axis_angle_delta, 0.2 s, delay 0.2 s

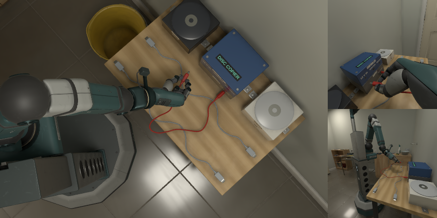R 104 -511 121, 56 -52 -64, -73 -68 -9, 1, tips 16 36 124, 17 58 125, 7 45 63. Base. Camera -86 -404 1373, 9 -2 -100, -20 -98 1

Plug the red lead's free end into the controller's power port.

position: -0.5 -0.8 -0.1; rotation: 0.55 -0.64 -0.54 17.0; gripper: 0.0; thumb: 0.2 0.8 -0.3; index: 0.1 -0.9 -0.3; middle: 0.0 0.0 0.0
base: 0.0 0.0 0.0
